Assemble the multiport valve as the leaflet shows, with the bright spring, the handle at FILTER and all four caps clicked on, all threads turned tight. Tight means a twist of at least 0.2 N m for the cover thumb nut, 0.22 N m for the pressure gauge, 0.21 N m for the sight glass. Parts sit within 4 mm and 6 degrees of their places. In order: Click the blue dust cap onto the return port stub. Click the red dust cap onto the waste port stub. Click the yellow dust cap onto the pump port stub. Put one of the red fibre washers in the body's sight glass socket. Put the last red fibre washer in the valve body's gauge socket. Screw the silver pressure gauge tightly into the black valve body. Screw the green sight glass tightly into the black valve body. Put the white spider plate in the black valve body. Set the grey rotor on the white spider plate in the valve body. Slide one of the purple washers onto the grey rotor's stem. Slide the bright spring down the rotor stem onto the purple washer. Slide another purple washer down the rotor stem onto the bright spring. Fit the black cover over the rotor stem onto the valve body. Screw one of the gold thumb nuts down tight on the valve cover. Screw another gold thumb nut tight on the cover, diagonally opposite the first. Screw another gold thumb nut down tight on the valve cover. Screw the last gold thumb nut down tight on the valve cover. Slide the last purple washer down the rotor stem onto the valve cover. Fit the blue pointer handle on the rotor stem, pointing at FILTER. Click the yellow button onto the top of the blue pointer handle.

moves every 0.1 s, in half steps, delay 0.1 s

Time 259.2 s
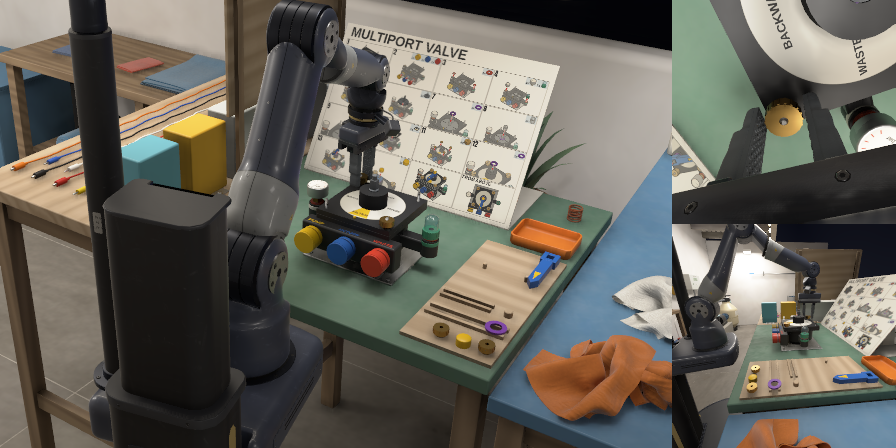C528 R520687647500600500449500414033e492592578

R499498498500388500500
R502498499500388500500
R501498497500388500500
R499500498501388502500
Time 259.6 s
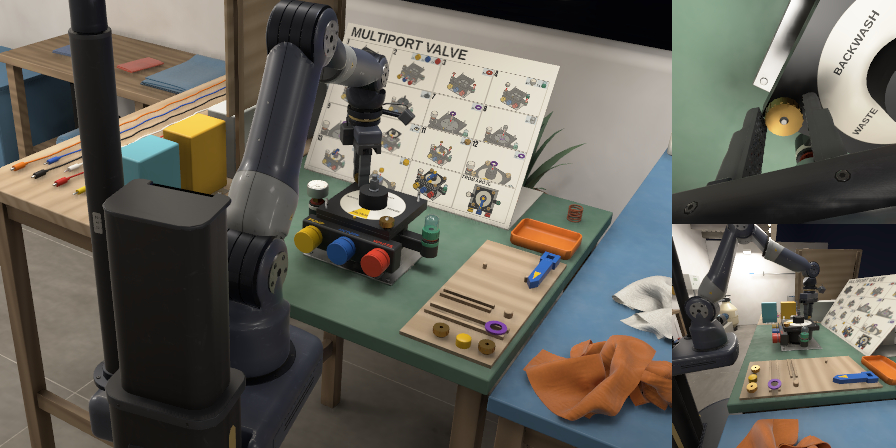C528 R520687648500600499531499405033e492592578

R499500498501388502500
R502500499500388500500
R501498497500388500500
R499498498500388500500
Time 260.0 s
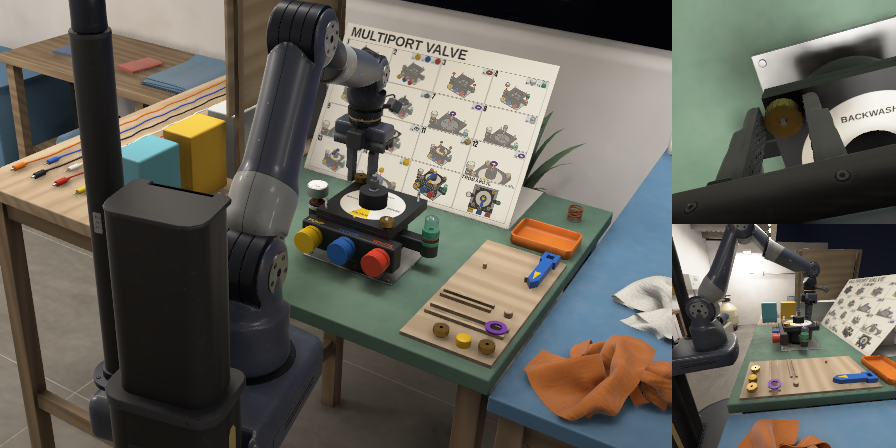C528 R521687648500600500592500460033e492592578

R499498498502388499500
R499498498500386500500
R499498498500388500500
R500500500500388500500
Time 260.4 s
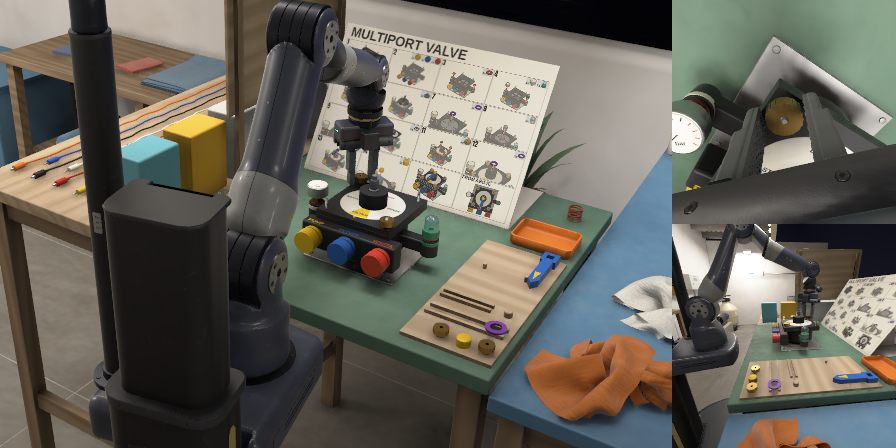C528 R520687647500600500591500542033e492592578

R501500497500388500500
R501500497500386500500
R499498498500388500500
R499498498500388500500
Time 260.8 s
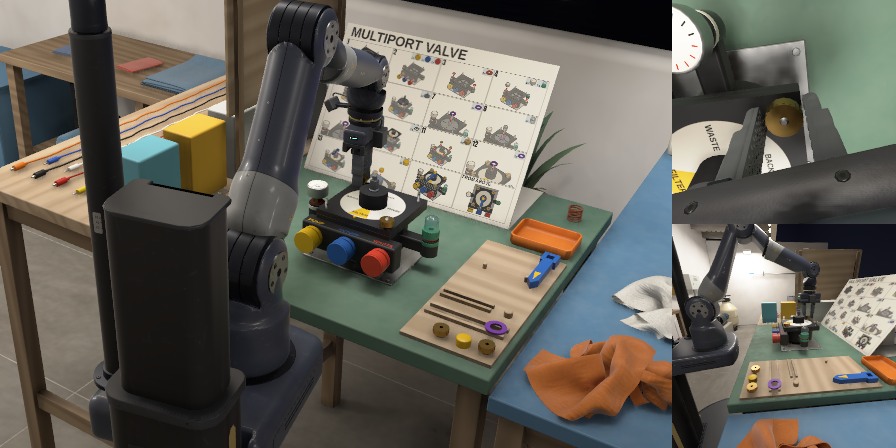C528 R520687647500600500529500596033e492592578

R499498498500388500500
R501498497501388502500
R501498497501394502500
R502500499502410499500
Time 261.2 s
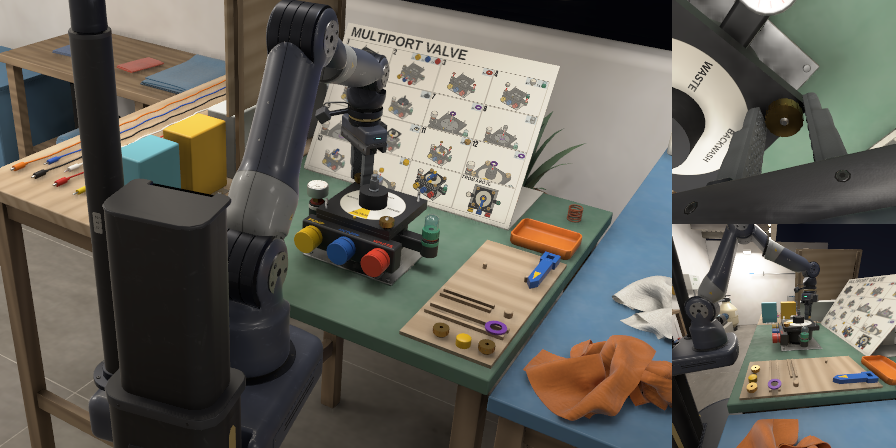C528 R520687647500600499448500585033e492592578

R500500500502436499467
R499498498500470500500
hold
hold
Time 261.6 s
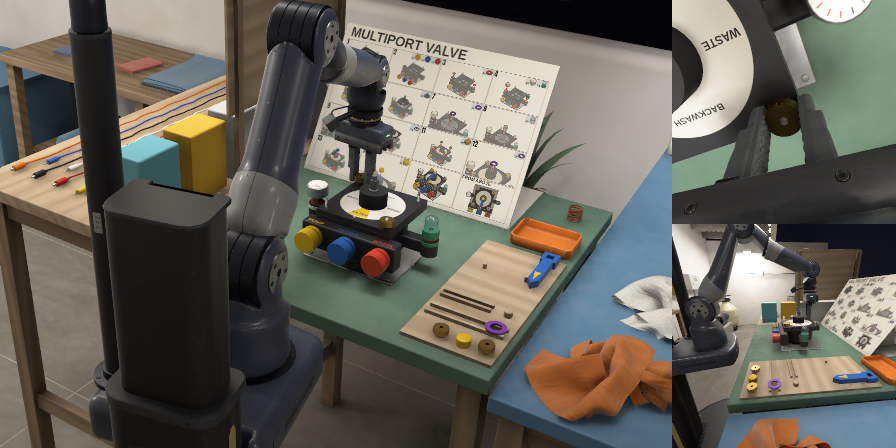C528 R520687648500600500420500560025e492592578

R499498498500526500500
R499498498500570500500
R499498498500600500500
R499498498500612500500
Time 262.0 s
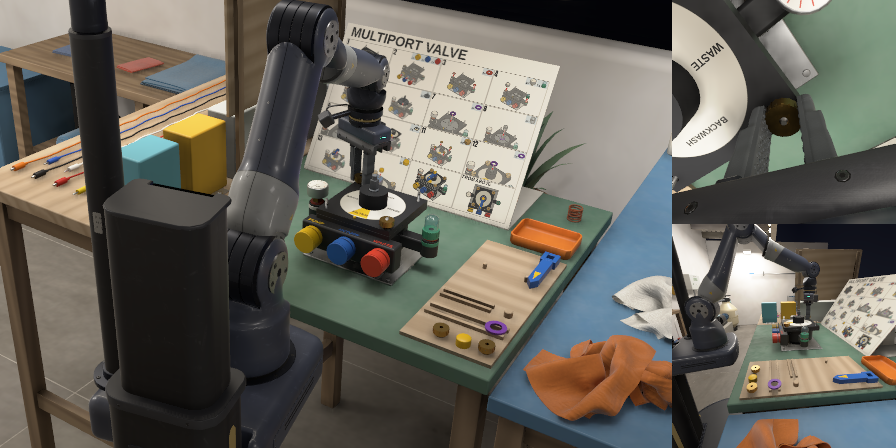C528 R520687648500600500445500583024e492592578

R499498498500612500500
R499498498500612500500
R499498498500614500500
R499498498500612500500
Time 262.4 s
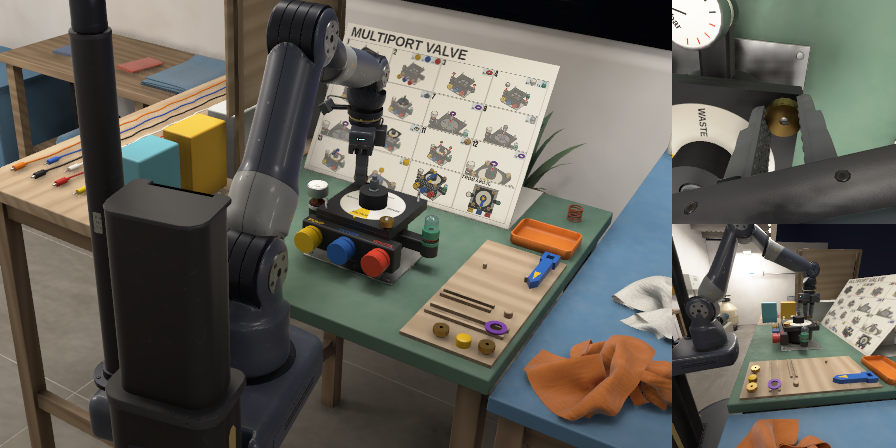C528 R520687648500600500526500597024e492592578

R499498498500610500500
R499498498500612500500
R499498498500612500500
R499498498500612500500
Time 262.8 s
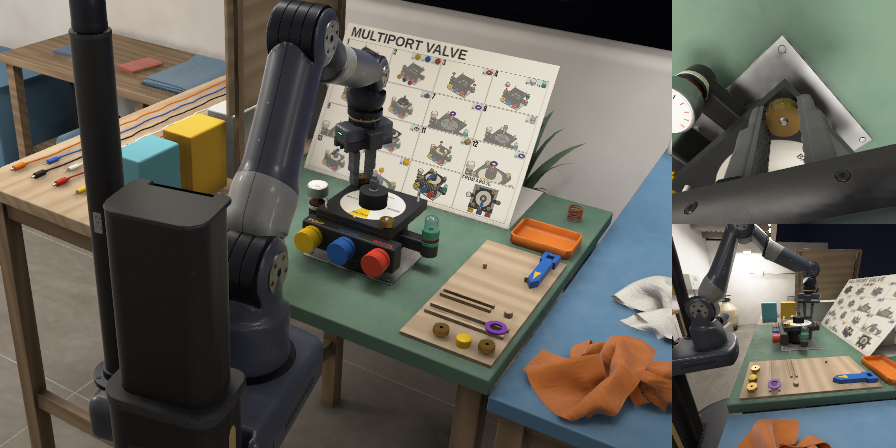C528 R520687648500600500589500545024e492592578

R499498498500612500500
R499498498500614500500
R499498498500612500500
R499498498500612500500
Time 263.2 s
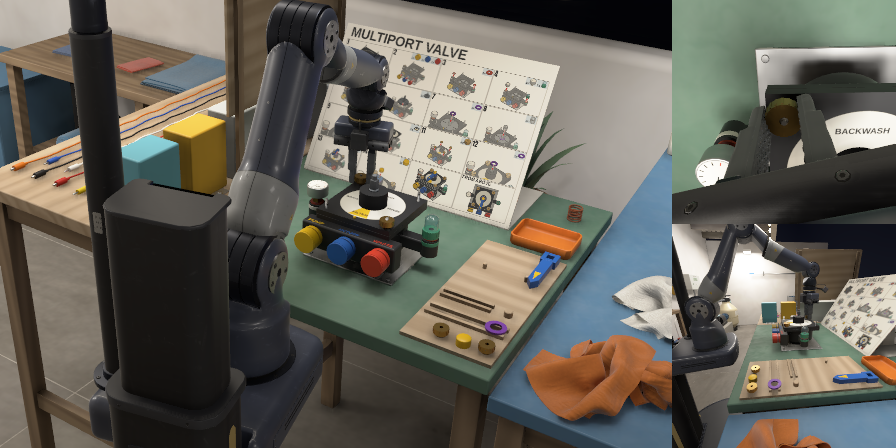C528 R520687648500600500593500463024e492592578

R499498498500612500500
R499498498500612500500
R499498498500610500500
R499498498500612500500
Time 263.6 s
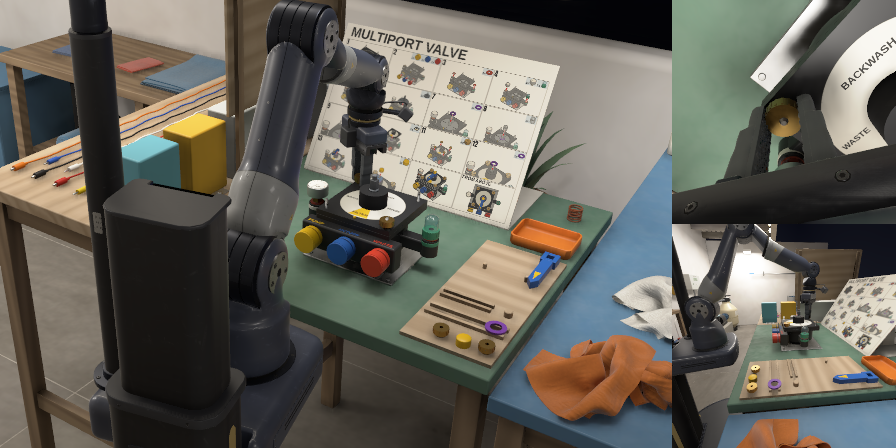C528 R520687648500600500534500406024e492592578

R499498498500614500500
R499498498500612500500
R499498498500610500500
R499498498500612500500
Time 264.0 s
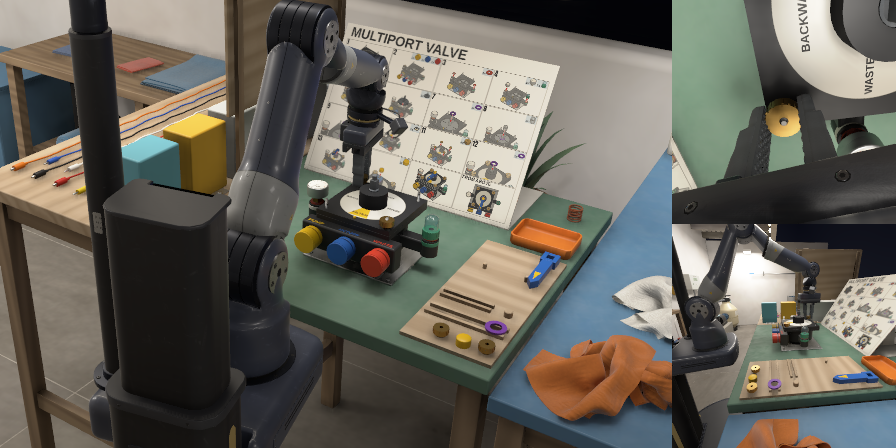C528 R520687648500600500453500412024e492592578

R499498498500614500500
R499498498500612500500
R499498498500604500500
R499498498500592500500
